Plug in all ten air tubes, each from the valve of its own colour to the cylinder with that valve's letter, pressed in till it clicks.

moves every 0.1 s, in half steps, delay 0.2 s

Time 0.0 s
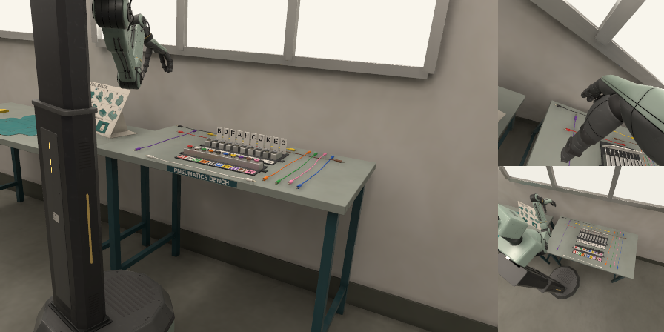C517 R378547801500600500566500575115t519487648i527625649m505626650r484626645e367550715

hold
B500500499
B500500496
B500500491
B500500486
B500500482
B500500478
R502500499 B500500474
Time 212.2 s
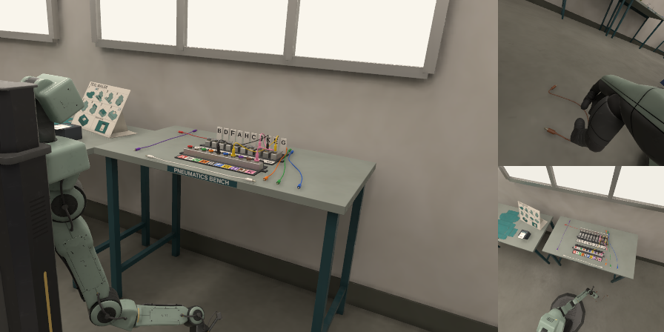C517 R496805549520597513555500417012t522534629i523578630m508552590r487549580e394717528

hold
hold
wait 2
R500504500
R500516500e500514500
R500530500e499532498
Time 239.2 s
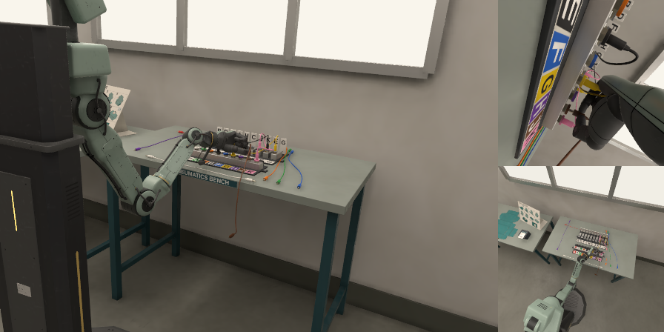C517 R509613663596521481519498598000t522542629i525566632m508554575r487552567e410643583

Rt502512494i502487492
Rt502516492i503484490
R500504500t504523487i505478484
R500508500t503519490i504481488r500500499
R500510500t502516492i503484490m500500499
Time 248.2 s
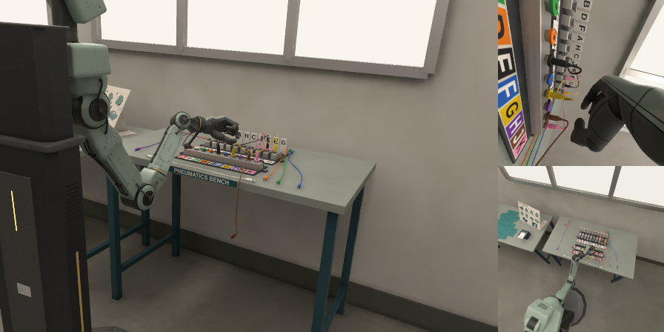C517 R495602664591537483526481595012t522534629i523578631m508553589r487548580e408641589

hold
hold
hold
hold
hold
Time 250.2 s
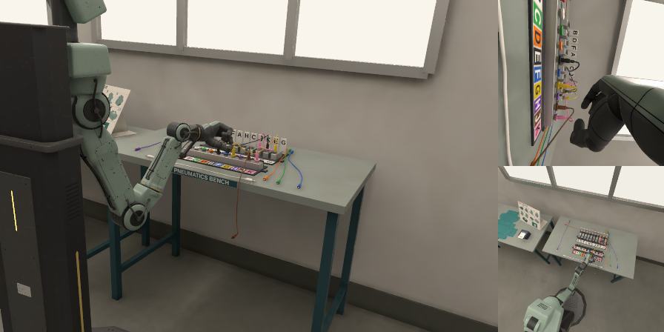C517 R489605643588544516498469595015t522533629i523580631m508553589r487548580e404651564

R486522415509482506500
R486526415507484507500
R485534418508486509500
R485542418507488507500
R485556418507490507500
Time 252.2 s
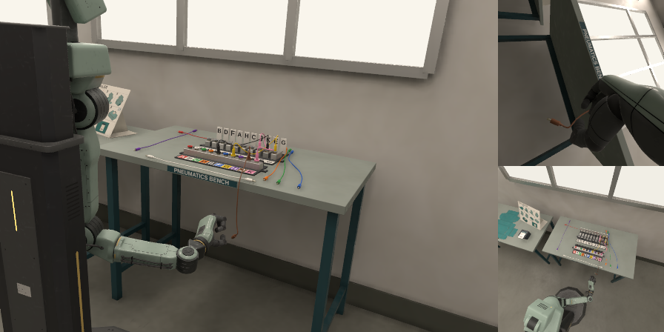C517 R488679600568534565474428564015t522533629i523580631m508553589r487548580e378656541

R511520517507500500500
R507510510
R503504505502500499500
hold
hold
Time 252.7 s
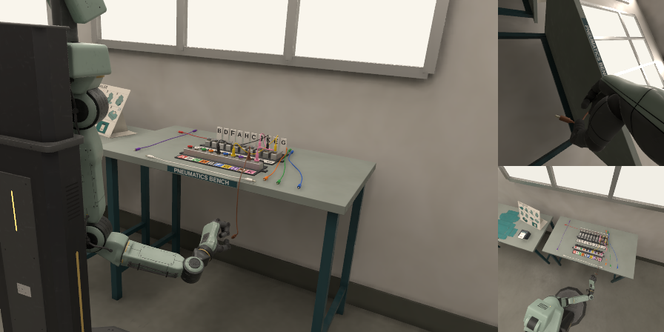C517 R491684604568529567474424560015t522533629i523580631m508553589r487548580e384656541

hold
R503510512
R506520527
R508524533500498500500
R510522532t500501500i500499500
R514512524
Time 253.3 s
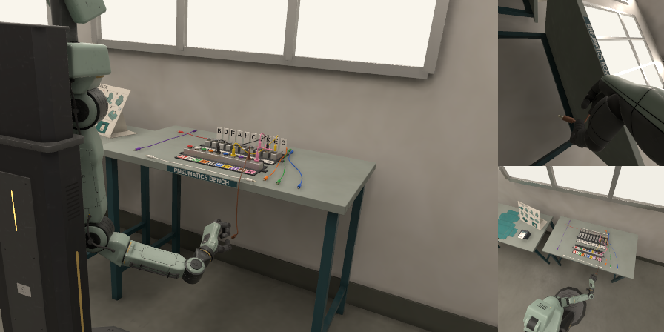C517 R492687608568529568473424559015t522533629i523580631m508553589r487548580e388656542

R517506515
R518502509
R518502509
R520502511
R520502511
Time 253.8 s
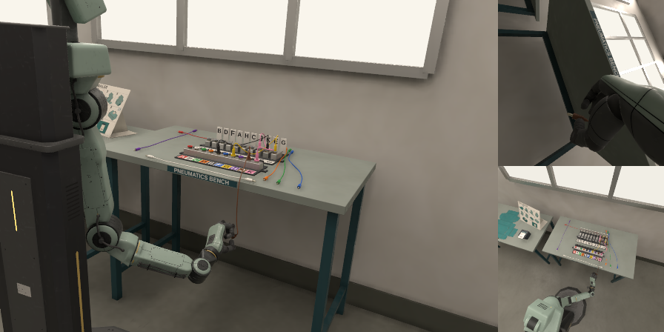C517 R497689613567529568473424559013t522534629i523579631m508553589r487548580e395655543

R512502507
hold
hold
Rt500501500i500499500
Rt500502499i500497499
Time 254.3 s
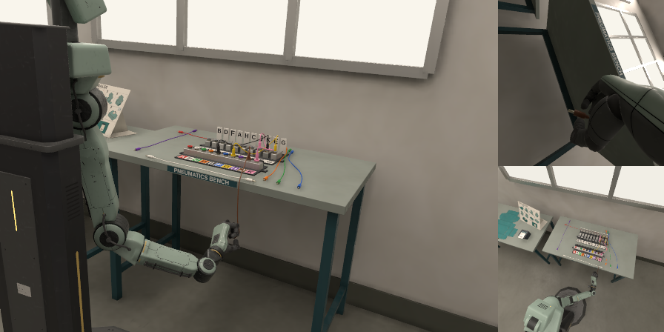C517 R500690615567529568473424559013t522534629i523579631m508553589r487548580e398655544

Rt501506498i501494498m500500497r500501497
Rt500502500i500497500m499500500r500501500
Rt500503501i500496501m500500501r500500501
Ri500496501
Rt500502500i501495500m500500501
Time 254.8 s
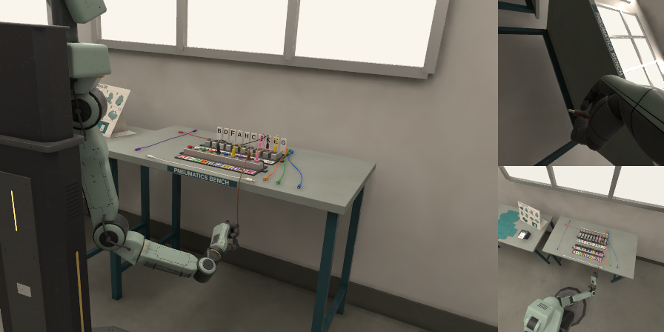C517 R500690615567529568473424559007t523537628i524575630m508553588r487549579e398655544

Rt500503500i501495500
Rt500503500i501495500
Rt500504500i501495500
Rt500499500i501495500
Rt500504497i500496497m500500499r500500499
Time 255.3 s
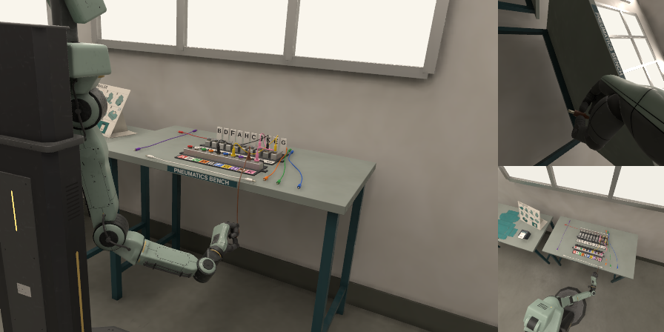C517 R500690615567529568473424559000t522541629i525568631m508553590r487548580e398655544

Rt501511494i501490493m500500496r500500497
Rt502518491i503486490r500500496
Rt502518491i503485490m500500496r500500496
Rt501514493i503486492m500500496r500500496
Rt501510496i502490495m500500496r500500497
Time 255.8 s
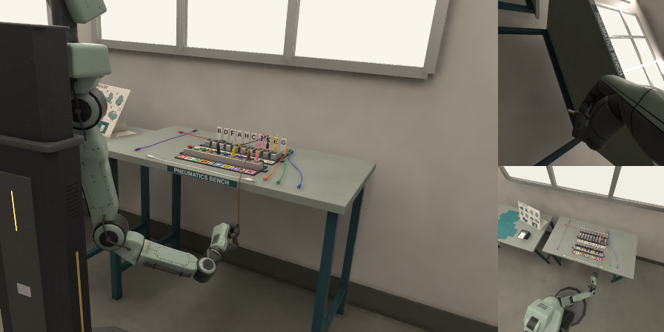C517 R500690615567529568473424559000t523542628i525566631m508553586r487548577e398655544

Rt500508497i501492496m500500496r500500497
Rm500500496r500501497
Ri502491495m500500496r500501497
hold
Rm500501497r500501497
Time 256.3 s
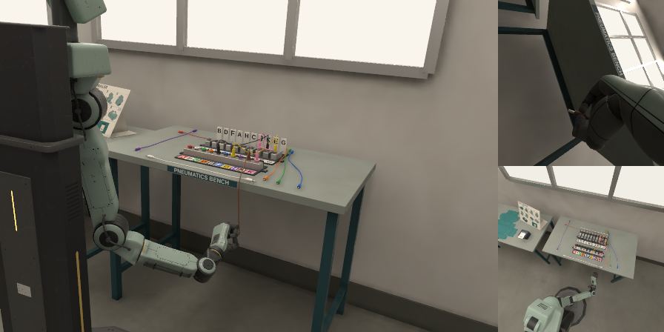C517 R500690615567529568473424559000t522542629i525566631m508553580r487549571e398655544

hold
hold
Rr500502499
R499498498
R491488487497500499500
R481478472494500499500
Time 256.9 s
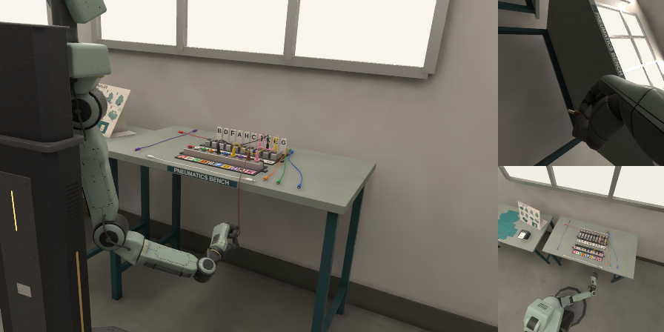C517 R500690615567529568473424559000t522542629i525566631m508554576r487551568e397655544

R473464460492500498500
R471450457490500500500t500509496i501490494
R471434461489500498500
R475422466489500495500t501511495i502489493
R479408473489500495500t501513494i503487492
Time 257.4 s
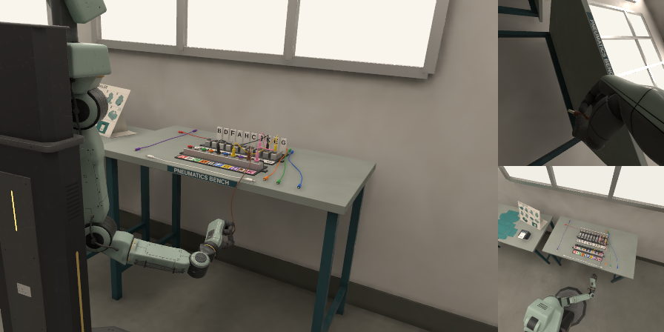C517 R494680606567534566473429565000t522542629i525566631m508554576r487552567e383656541

R484394480489502495500t501514493i503486491
R488382489489502495500t502517491i504483489
R492374496491500494500i504482488
R496370501493500493500
R497368507493500493500
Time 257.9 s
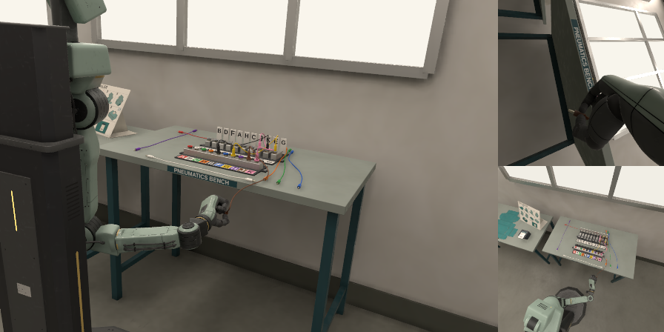C517 R489651600570538561471438573000t522542629i525566631m508554576r487552567e377656541

R498366511494502492500
R500370514496502491500
R503372522496502491500
R506372530497502492500
R508374536499502491500
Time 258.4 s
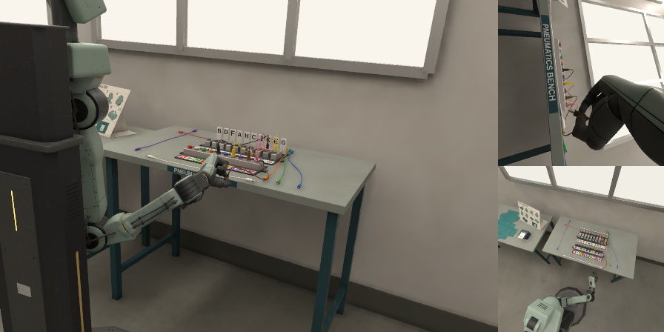C517 R488615602573537557468446578000t522542629i525566631m508554576r487552567e392655542

R506380542499502491500
R508386548499502491500
R510392554500504493500
R512396557500504493500
R512396564500506493500
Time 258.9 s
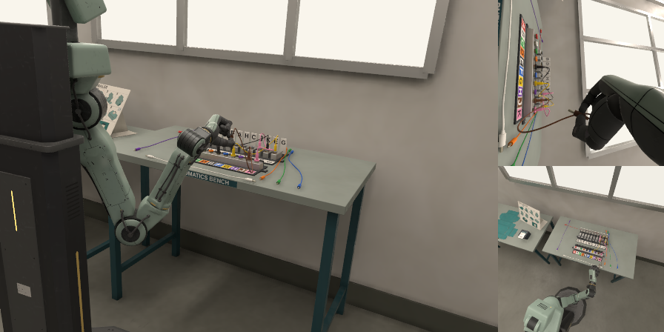C517 R491581614578533554466451580000t522542629i525566631m508554576r487552567e423647551

R514398570500508493500
R515402579500508493500
R519408589498508494500
R527418600498510497500
R534434607496512498500
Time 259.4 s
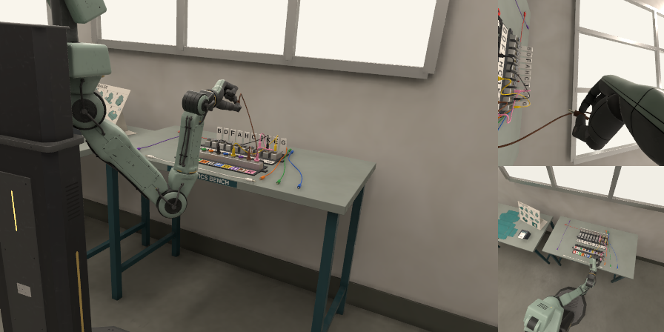C517 R496552633583529548469453583000t522542629i525566631m508554576r487552567e446627574

R540460616494514499500
R544486622492514498500
R547516623490516500500
R546542618488518501500
R544566611487518502500
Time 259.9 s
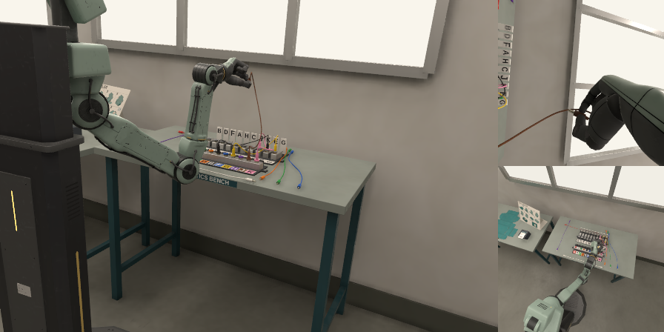C517 R508540667589533533482459589000t522542629i525566631m508554576r487552567e444611600

R541582603486518500500
R537598593486520500500
R532608587483520500500
R521614580480520499500
R511614573480522499500
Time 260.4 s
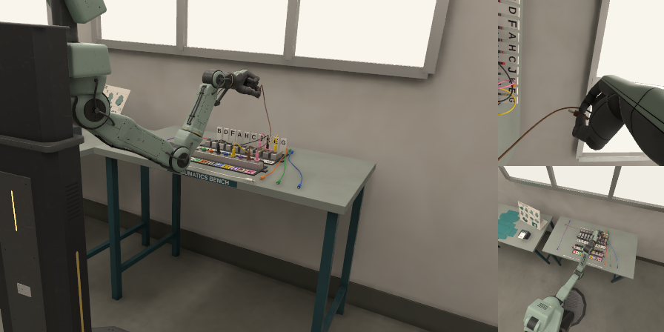C517 R518559691592538513499470595000t522542629i525566631m508554576r487552567e434608611

R493614565482524498500
R477610555481524496500
R469604540479522497500
R470598530479522497500
R478590517483522497500
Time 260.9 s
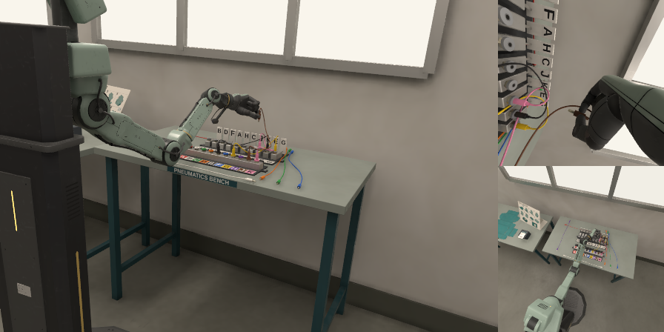C517 R517588708592536485520487597000t522542629i525566631m508554576r487552567e423605620

R490578510485520496500
R496562505489514498500
R498542501494506499500
R499526498497502499500
R500516500498502501500t500514493i503485490m500500499
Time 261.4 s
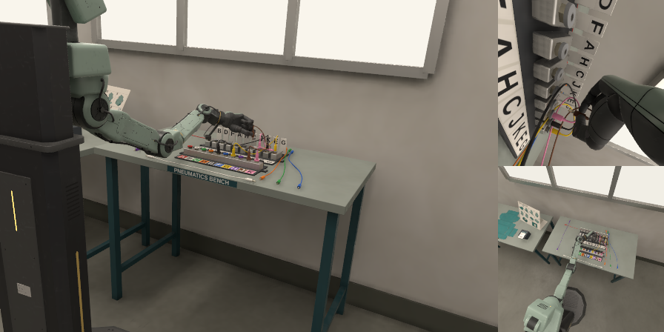C517 R513607711589530465537499593000t522542629i525566631m508554576r487552567e419600625

Rt500509496i503489493m500501498r499500499
R500502500500500500500t499507497i501491494m500501499
Ri500491494
hold
hold
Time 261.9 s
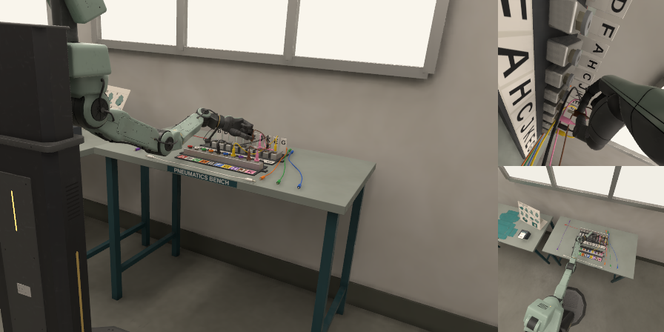C517 R513610711588530463538500592000t521542629i526566631m508555575r486552567e418600625

hold
R503506498508502504500
R504512495514504510500
R502514496510504508500
R500510500
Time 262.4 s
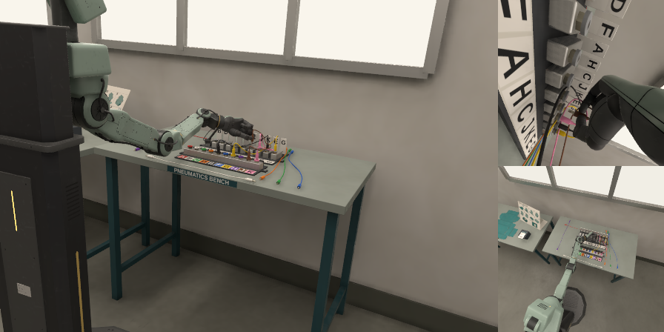C517 R513611711587533464539497592000t521542629i525566631m508555575r486552567e419600625

R498508501
R498506501
R500504500
hold
R500502500
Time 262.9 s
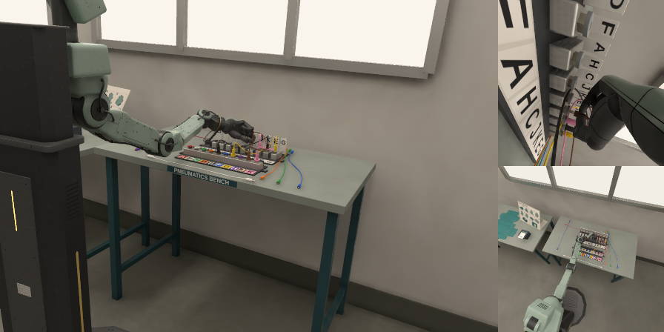C517 R513614711586536464541495591000t521542629i525566631m508555575r486552567e419600625

hold
hold
R500504500t501510496i502489493m500499501r500500501
R500508500t502515493i503485490
R500512500t503518490i504482487
R500514500t504521489i505479485
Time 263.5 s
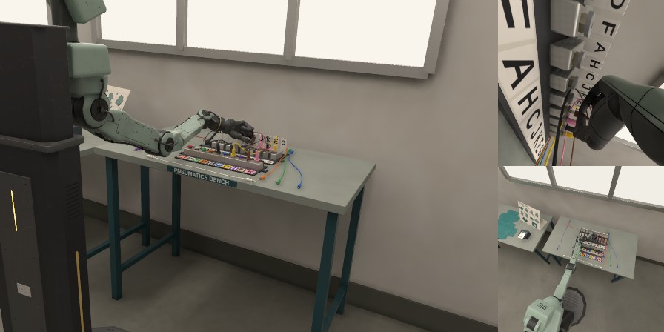C517 R513614711586536464541495591000t521542629i525566631m508554575r486552567e419600625

R500516500t504523487i505477483
R500518500t505525485i506475480
R500520500t505526484i506474479
R501522502
R501518502
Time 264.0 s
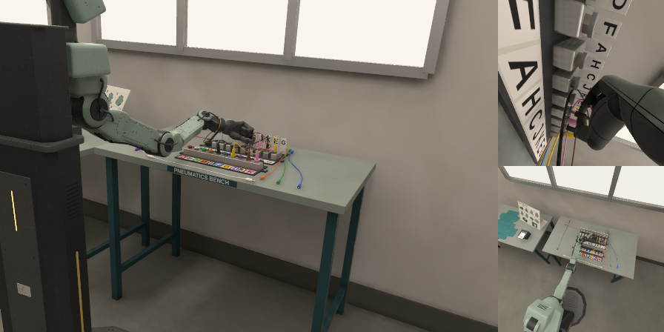C517 R513616710586536464541495591000t521543628i525566631m508554576r486552567e419600625

hold
hold
R500510500
R500502500t504519490i504480486
Rt501507497i501493496
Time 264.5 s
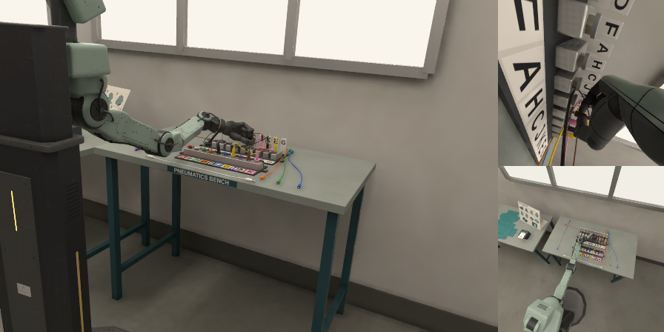C517 R513616711586536464540495591000t521543628i525566631m508554576r486552567e419600624

Rt500499500i499500500
R500502500i500501500
Rt500499500i500501500
Rt500499500i500501500
Rt500497500i500503500
Rt501493500i499508499m500499504r500498503
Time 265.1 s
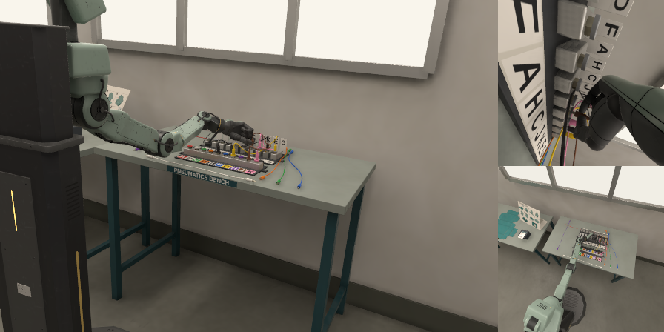C517 R513616711586536464541495591001t520541628i525568632m508554576r486552567e419600625

Ri499508499m500499507r501497507
Rt501498500i499504499m500500507r501497508
R500498500502500499500t501502500m500500507r501499507
R502490499508502497500t501503500i500499500m500500507r500500505
R503482498514506495500m500500503
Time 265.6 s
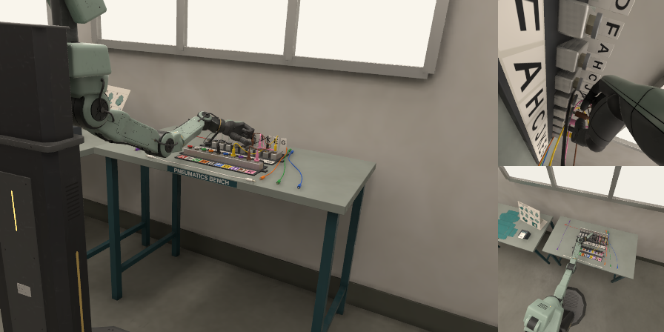C517 R513616711586536464541495591010t521535628i524576631m508553583r487549575e419601624

R504478495517508493500m500500503r500500502
R504480495515506494500
R503490498509504496500
R502496499
hold
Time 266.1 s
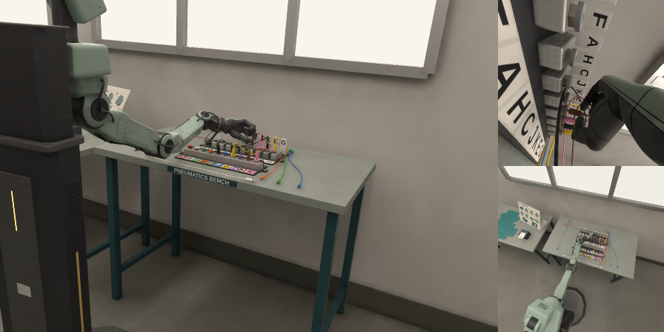C517 R514612710586537464545481587007t522538628i524575631m508553589r487549579e419602624

Ri500498500
Rt500503500i501495500
hold
Rt500504500i501495500
Rt500503500i500495500
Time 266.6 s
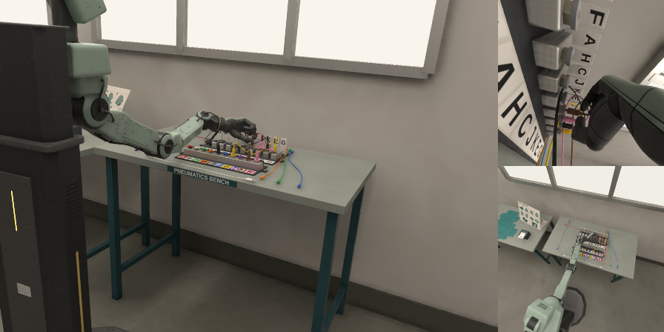C517 R514611710586537464545481587002t522540628i525570631m508553589r487549579e419602624

Rt500503500i500495500
Rt500503500i500495500
Rt501502499i501497498
Rt501511494i502489493m500500497r500500497
Rt503518490i504482489m500500496
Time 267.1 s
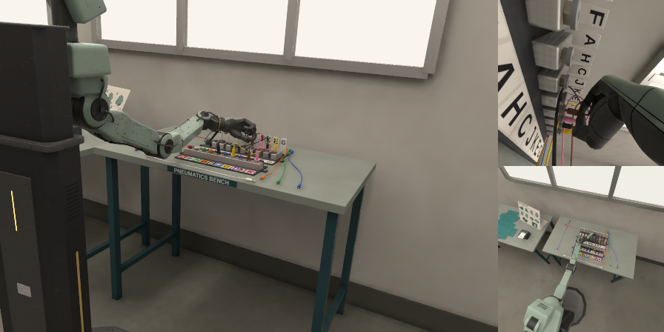C517 R514611710586537464545481587000t522543629i525566631m508553589r487549579e419602624

Rt503520489i504481488r500500496
R500506500m500500496r500500497
R500510500m500500496r500500497
R500514500m500500496r500500497
R499518498t504521488i504480487m500500496r500501497
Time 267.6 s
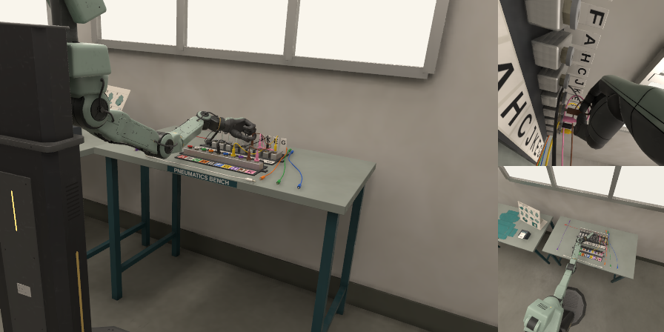C517 R514611710586537464545481587000t521545627i525564630m508553583r487549574e419602624

R499520498m500500496r500501497
R501524497r500501497
R502528499m500501497r500501497
R501532497
R501536497m500501498r499501498
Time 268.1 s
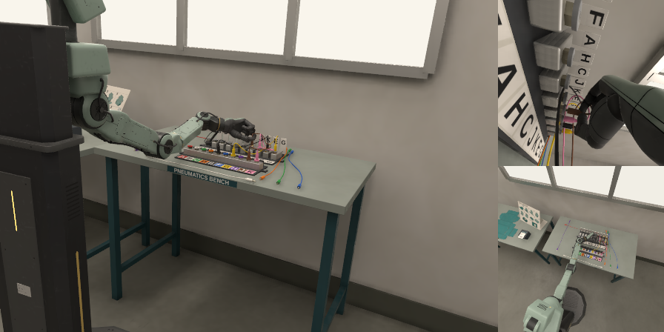C517 R514612709586537465545480587000t521546627i525564630m508553577r487550569e419602624

R501538497
R502542496
R502546496
hold
hold
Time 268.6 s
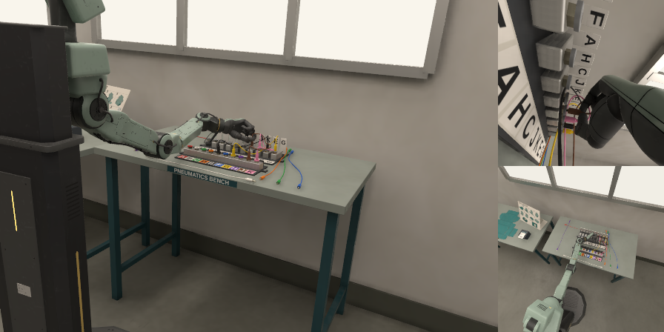C517 R514613709586537465545479587000t520547627i525565630m508554576r486551567e419602624

R503536498
R504530499
R504524499
R503512501
R500514500
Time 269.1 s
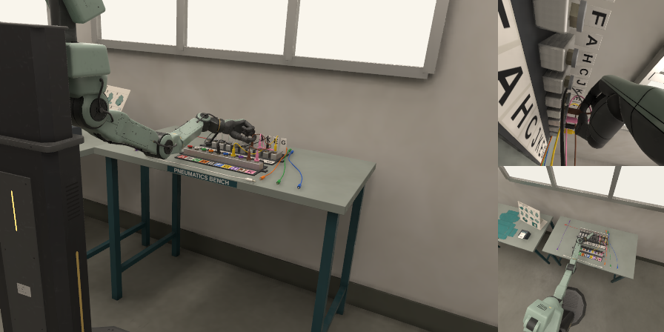C517 R515613709586537464545480587000t520547627i525565630m508554576r486551567e419602624

R501518497
R501522497
R501526497
R501530497
R501534497
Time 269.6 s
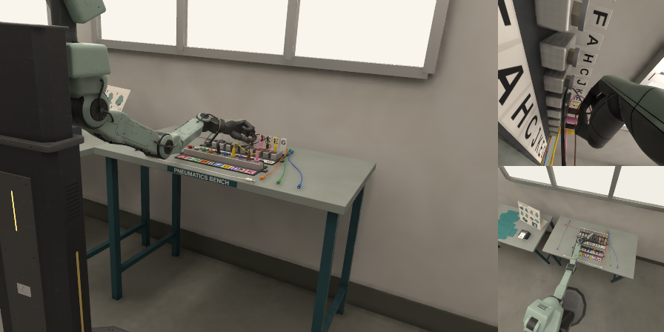C517 R514613709586537465545479587000t520547627i525565630m508554576r486551567e419602624

R501538497
R501542497
hold
hold
R501522497
R501506497t506518489
